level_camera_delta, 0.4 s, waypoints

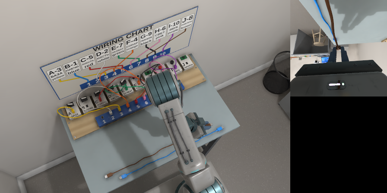R 302 1279 464, 72 65 24, -36 5 93, 14. Base. Camera 1358, 1 90 43, 100 -1 0

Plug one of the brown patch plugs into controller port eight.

R463369535478527537486 B500500500
